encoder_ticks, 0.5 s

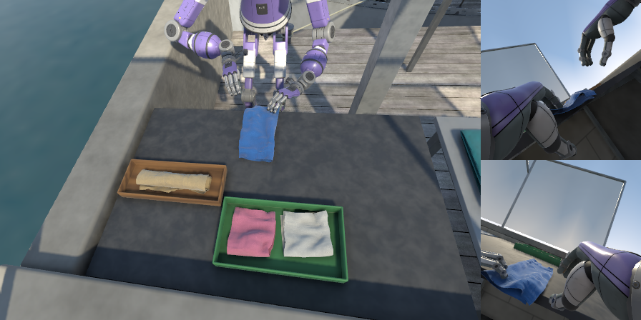R joints 53 48 -68 128 -40 -57 98, 483 -68 862, 64 31 -71, 74 0 67, 41, tips 15 19 124, 21 75 125, 4 75 125, -13 76 122. L joints 23 23 -17 96 -44 20 63, 512 87 777, 66 -48 -57, -46 34 -82, 69, tips 15 -5 125, 21 -88 125, 4 -89 125, -13 -90 122. Torso joints 395. Base. Camera 1305 132 1647, -51 -16 -85, -13 99 -11
2649,2599,1269,3502,1588,1399,3165,41,15,19,124,21,75,125,4,75,125,-13,76,122,2314,2309,1853,3135,1546,2274,2770,69,15,-5,125,21,-88,125,4,-89,125,-13,-90,122,395,0,0,2048

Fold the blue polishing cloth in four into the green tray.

2649,2599,1270,3502,1588,1399,3164,41,15,19,124,21,74,125,4,74,125,-12,76,122,2308,2313,1856,3133,1550,2291,2768,68,15,-5,125,21,-88,125,4,-87,125,-13,-89,122,395,0,0,2048
